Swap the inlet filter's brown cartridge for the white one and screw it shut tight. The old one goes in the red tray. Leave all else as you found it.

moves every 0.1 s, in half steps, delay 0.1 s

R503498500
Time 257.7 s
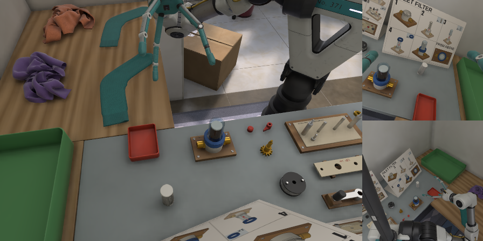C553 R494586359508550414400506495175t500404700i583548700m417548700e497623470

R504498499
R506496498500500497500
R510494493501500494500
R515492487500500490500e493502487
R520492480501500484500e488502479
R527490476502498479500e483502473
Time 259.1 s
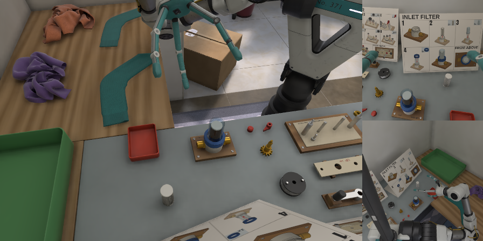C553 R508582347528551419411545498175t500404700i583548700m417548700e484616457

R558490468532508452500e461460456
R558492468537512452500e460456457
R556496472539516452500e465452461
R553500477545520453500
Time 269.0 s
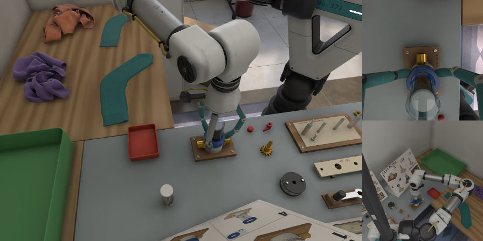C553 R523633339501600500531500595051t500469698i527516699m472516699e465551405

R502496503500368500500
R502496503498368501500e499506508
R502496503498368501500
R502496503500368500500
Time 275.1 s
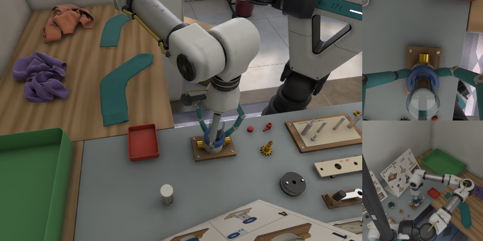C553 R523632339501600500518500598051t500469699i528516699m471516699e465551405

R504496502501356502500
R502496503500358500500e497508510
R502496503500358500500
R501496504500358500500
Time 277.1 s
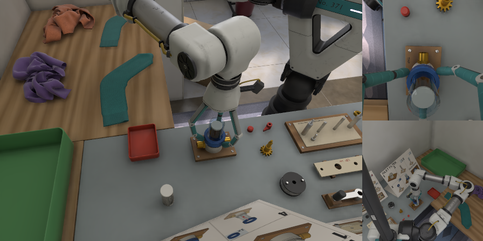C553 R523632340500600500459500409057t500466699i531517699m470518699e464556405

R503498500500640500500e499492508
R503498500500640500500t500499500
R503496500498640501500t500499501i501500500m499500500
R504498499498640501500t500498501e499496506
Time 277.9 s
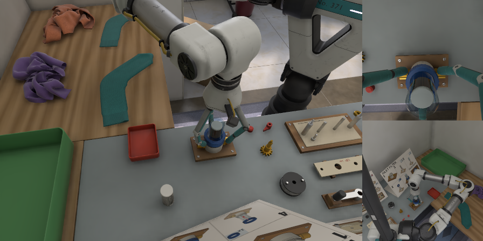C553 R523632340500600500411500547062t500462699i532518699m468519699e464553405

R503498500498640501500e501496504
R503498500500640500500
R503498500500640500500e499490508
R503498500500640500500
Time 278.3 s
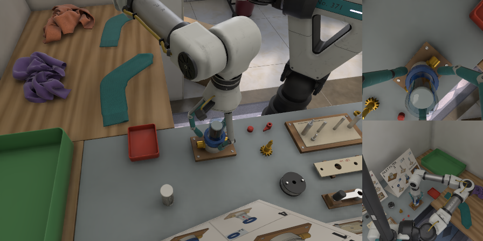C553 R523632340500600500474500596062t500462699i532518699m468519699e464552405

R503496500500640500500
R503498500500640500500e502490503
R503498500500640500500
R503498500500640500500
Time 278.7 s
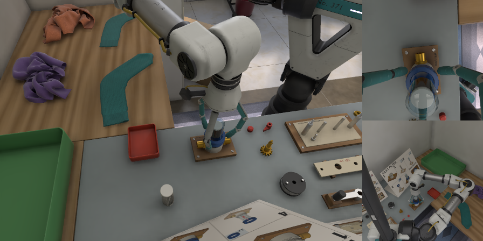C553 R523632340500600500553500585062t500462699i532518699m468519699e465550406

R504496499500640500500
R503498500500640500500e502490503
R503498500500634500500t500502500i498499500m502499500
R503498500500598500500t500505500i496498500m504498500
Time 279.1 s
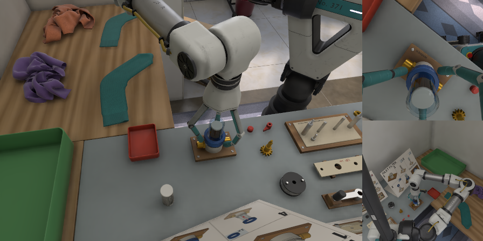C553 R523632340500600500598500519062t500462699i532518699m468519699e465548405

R503498500500554500500i496498500
R503498500500522500500t500505500i496498500m504498500
Rt500506499i492496499m507495499
Rt500519495i475486493m523485493
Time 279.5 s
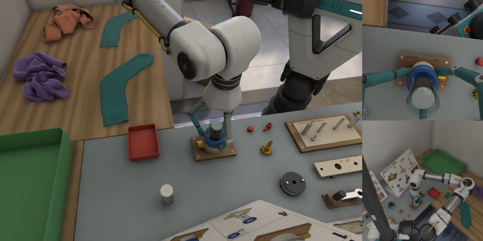C553 R523632340500600500597500476055t500467699i530517699m471518699e465547405

Rt500532490i460478484m539476485
Rt500535488i456475481m542474481
Rt500532489i459476482m540475483
R503496500501476502500t500530490i461477484m538477484
R503496500501432502500t500529491i462477484m537477485
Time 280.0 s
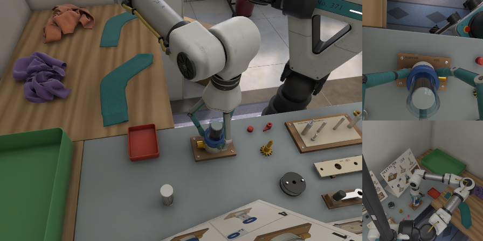C553 R523632340501600500597499475051t500469698i528517699m473517699e465547406

R503496500501392502500i462476484m538477484e496508505
R503496500500370500500m539477484
R504496502500362500500
R504496502500358500500e496512508
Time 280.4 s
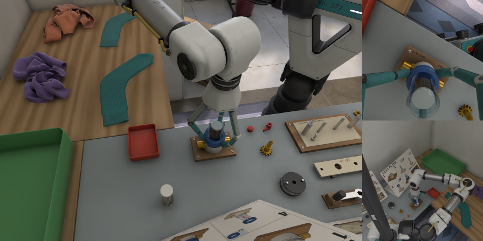C553 R523632340500600500597500526051t500469698i527517699m472516699e465549405

R504496502500358500500
R504496502498358501500
R504496502498358501500t500531490i462475483m541478483e499506506
R504496502500358503500
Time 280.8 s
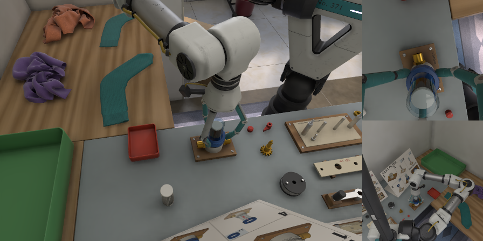C553 R523632339501600500546500589051t500469698i527517699m472516699e465551406

R504496502501358502500t500532490i461475483m541478483
R503496500501358502500t500533489i459475482m542477482
R501496502500358500500t500534489i458475481e497512507
R501496502500360500500m542476482
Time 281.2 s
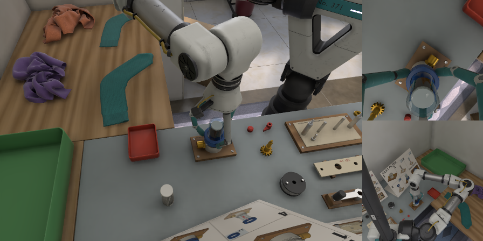C553 R523632339500600500466500594051t500469698i528516699m473517699e465552405

R501496502500360500500i458474481e497506510
R501496502500358500500
R501496502500358500500
R501496502500358500500e499506506
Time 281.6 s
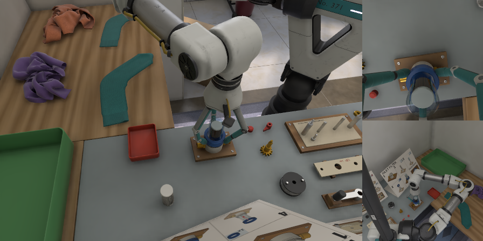C553 R523632339500600500408500539051t500469698i528516699m473516699e464553405

R501496502500358500500
R501496502500360500500
R501496502500360500500
R503496500500358500500e497508507
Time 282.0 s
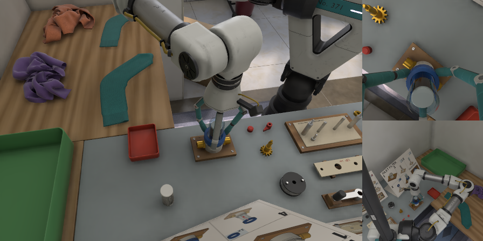C553 R523631340500600500409500458051t500469698i528516699m473517699e464554405

R503496500500358500500
R503496500500358500500
R503496500501384502500t500517496i478486493m522487493
Rt500499500i500499500m501500500
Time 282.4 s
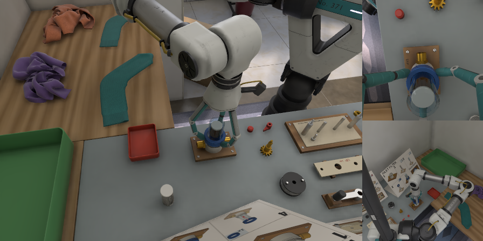C553 R523631340500600500470500405051t500469698i528516699m473517699e464556406

R503496500500496500500i501500500m499500500e501494504
R503496500500560500500t500499500i501500500m499500500
R503496500500606500500t500499500i501501500m499500500
R503498500500630500500t500498500i501501500m498501500
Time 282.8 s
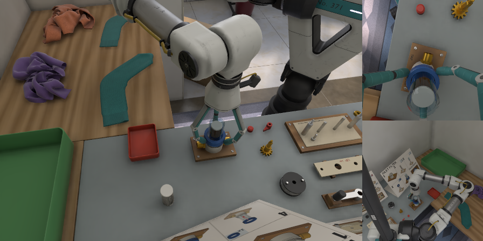C553 R523631340500600500485500401056t500466698i531517699m471518699e464555405

R503498500500638500500t500498500i501501500e499496506
R503498500500640500500
R503498500500640500500i501501500m499500500
R503498500500640500500t500499501m498500500e499492508
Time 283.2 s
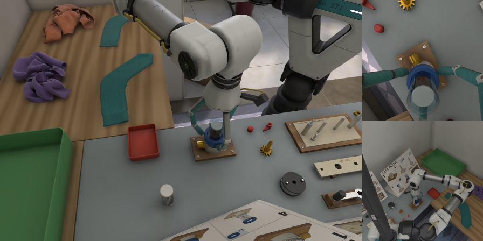C553 R523631340500600500420500440059t500464698i532518699m470519699e464555405

R503498500500640500500t500498501
R503498500498640501500i501501500
R503498500498640501500e499494508
R503498500498640501500
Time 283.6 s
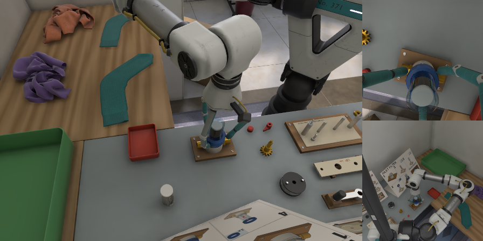C553 R523631340500600500402500518062t500463699i532518699m468519699e464553405

R503498500500640500500
R503498500500640500500e499492508
R503498500500640500500
R503496500500640500500
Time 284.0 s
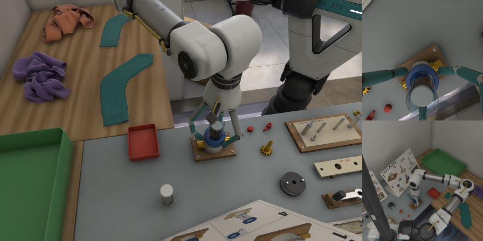C553 R523631340500600500446500584063t500463699i533519699m468519699e464552405

R503498500500640500500e500488507
R503498500498640501500
R504498499498640501500
R504498502500640500500
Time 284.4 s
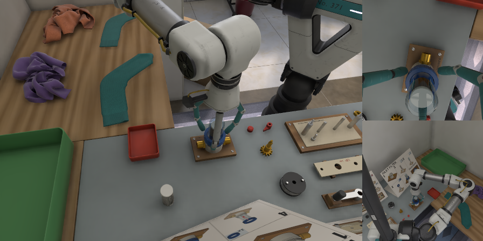C553 R523631340500600500525500597063t500463699i533519699m468519699e465550406

R503498500500640500500e501494504
R502498499500640500500
R502496499500640500500
R503498500500640500500e502490503
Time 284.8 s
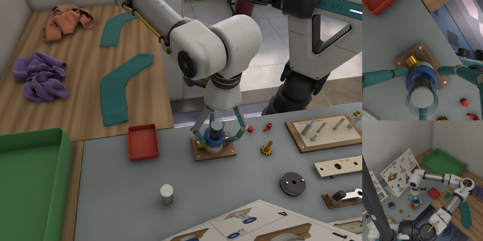C553 R523631340500600500588500548063t500463699i533519699m468519699e465549406

R503498500500616500500t500505500i496498500m503498500
R503498500500574500500
R503498500500536500500t500505500i496498500m504498500
R503498500t500499500i496498500m503498500
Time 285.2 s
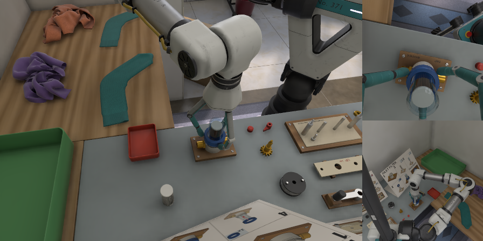C553 R523631340500600500598500481057t500466699i530518699m470518699e465547405

Rt500506499i493496499m507495499
Rt500520495i476486493m523485493
Rt500533489i461478484m539477484
Rt500536488i457476481m543474481
R503496500500492500500t500533490i459477483m541475483
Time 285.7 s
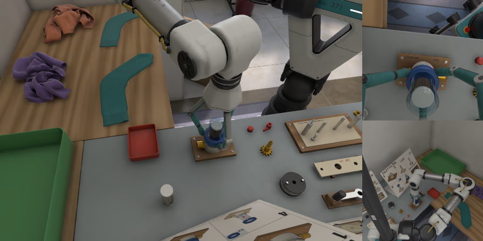C553 R523631340500600500597500476051t500469699i527516699m472517699e465547405

R504496499500454500500t500531490m540475483
R504496499500410500500i461477483m539475484
R504496499500378500500t500530490i462477484m538476484e498508504
R504496499500366500500t500530491m539476484
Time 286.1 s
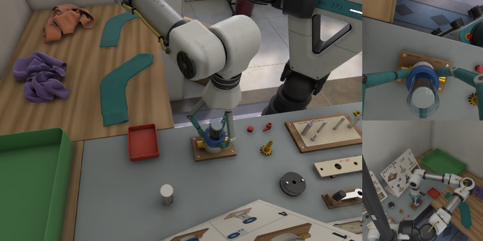C553 R523631340501600500600499498051t500469698i527516699m472517699e465548406

R504496499501360502500i461478484
R504496502500358503500t500531490i460477483m540475483
R504494502498358501500e499510506
R504494502500358500500
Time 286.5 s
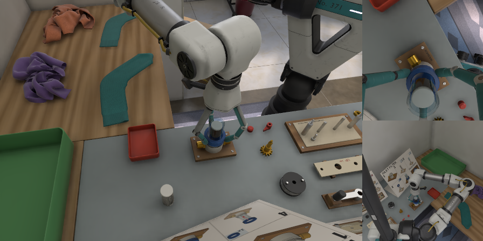C553 R523631339500600500571500570051t500469698i527516699m472517699e465549405

R504494502500360500500
R504494502500360500500e499508506
R504494502500358500500
R504494502500358500500t500533490i460477483m542476483
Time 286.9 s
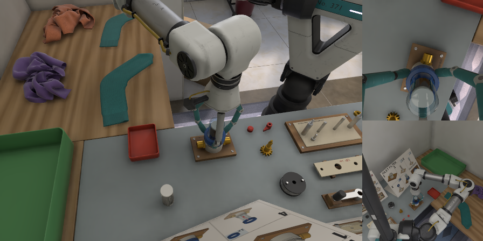C553 R523631339500600500497500600051t500469698i527515699m472517699e465551405

R504494502500358500500e497508507
R502494503500358500500
R502494503500358500500
R502494503500358500500t500532490i459478483m540475483
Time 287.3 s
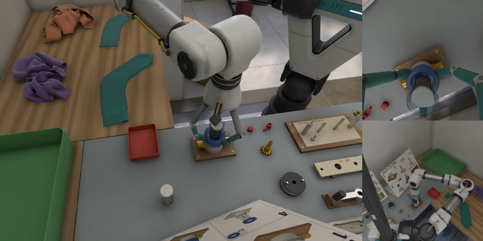C553 R523631339500600500424500565051t500469698i527515699m473517699e464552405

R502494503500360500500e499508506
R502494503500360500500t500531491i460479484m539476484
R502494503500358500500
R501494502500358500500e497508507
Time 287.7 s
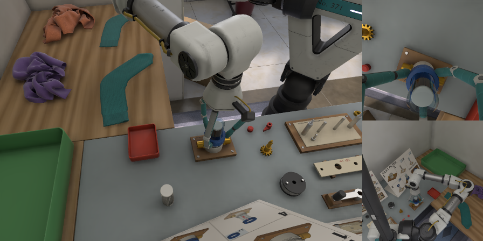C553 R523631339500600500401500488051t500469698i527516699m473517699e464554405

R501494502500358500500
R501492502500358500500
R501492502500360500500e497506510
R501492502500366500500e499500508
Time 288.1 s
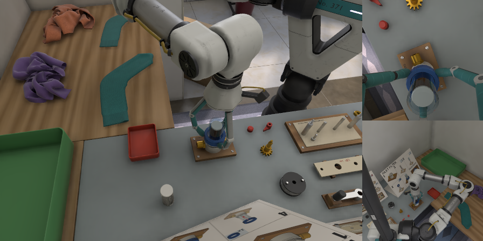C553 R523631340500600500442500419051t500469698i527516699m472518699e464555405

R503498500500404500500e499502506
hold
hold
hold
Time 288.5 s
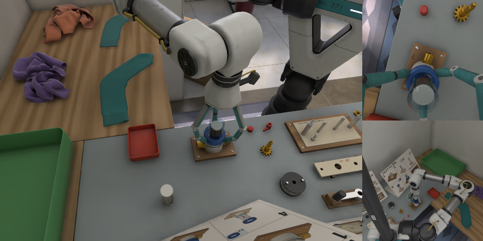C553 R523630340500600500499500400051t500469698i527516699m472518699e464555406

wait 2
R503500500t500525493i466482487m533479487
R503502500t500518496i475487493m524485493
Rt500506499i491496498m508495498
Rt500499500i501500500m500501500
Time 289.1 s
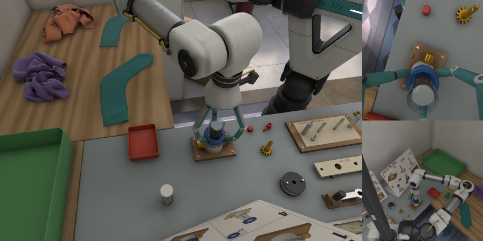C553 R523630340500600500501500400051t500469698i527516699m472518699e464556405

Ri501500500m499501500
Rt500499500i501501500m499501500
Rt500499500i501501500m498501500
Rt500498500
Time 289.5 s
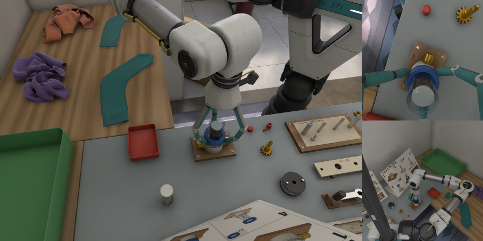C553 R523631340500600500501500400056t500466699i530517699m470519699e464556405

Rm499500500
R503496500i501501500
R503482500t500499500i502501500m499499500
R503466500t500499501
R503456500t500499501
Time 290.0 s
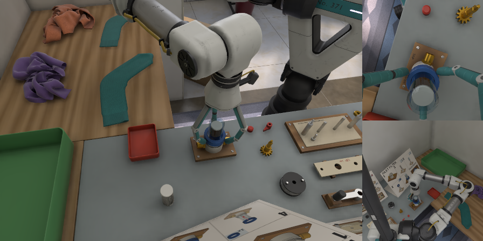C553 R523630340500600500501500400060t500464699i531518699m469519699e464556405

R503456500
R503468500t500499500
hold
hold
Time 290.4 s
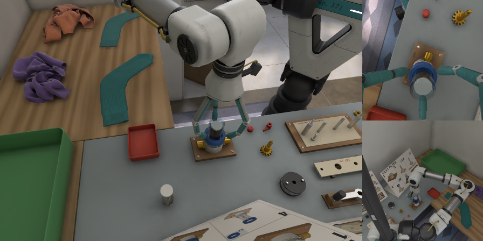C553 R523623340500600500501500400061t500463699i532518699m468519699e464553406

Rt500503500i498499500m502499500
Rt500509500i493496500m507496500
Rt500512500i490494500m510494500
Rt500510500i490494500m509494500
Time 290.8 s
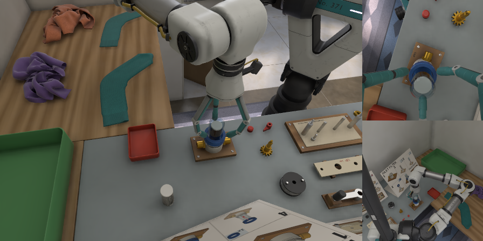C553 R523623340500600500501500400055t500467699i529517699m471517699e464553406

Rt500504499i494497499m505497499
Rt500510497i488493496m512493496
Rt500516495i481489493m520489493
Rt500516495i481489493m520488493
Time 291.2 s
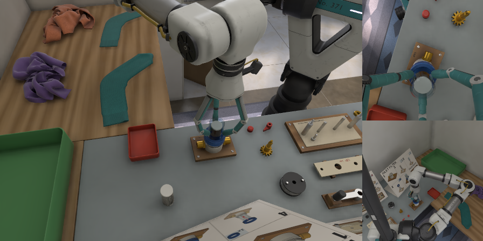C553 R523623340500600500501500400036t500476699i521512699m479512699e464553406

hold
Rt500514496i481489493
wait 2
R503488500
R503476500
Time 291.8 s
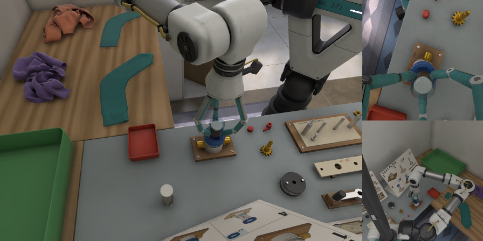C553 R523623340500600500501500400034t500478698i520512698m479512698e464553406

R503460500
R504446502
R503426500
R506408498501500502500e509456499
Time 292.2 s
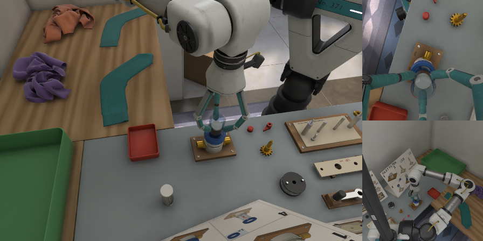C553 R523618340500600500501500400034t500478698i520512698m479512698e465550406

R518402480501504502500e515448480
R535412460501510502500
R554444434500514500500
R565480416500518500500
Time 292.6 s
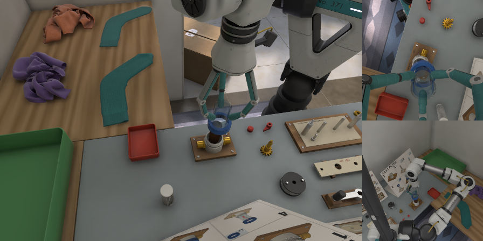C553 R525603337500600500499500400034t500478698i520512698m479512698e467542402

R571514407500518500500e542492396
R569542411500518500500e542500404
R556570430498518501500e529518427
R538594453498520501500
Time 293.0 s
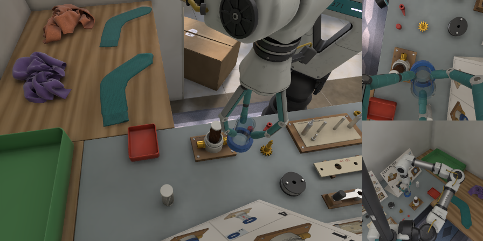C553 R536603322500600501488501401034t500478698i520512698m479512698e474539384

R523610476497520500500t500513497i480489493m520489493
R511614492497518500500
R504604499497512500500
R503586500
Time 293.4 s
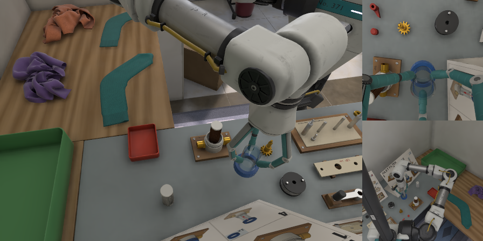C553 R540620316500600501477501403034t500477698i520512698m479512698e476546376

R503560500
R503540500t500510497i485492495m515492495
Rt500503499i495497499m505497499
Rt500499500i501500500m499500500
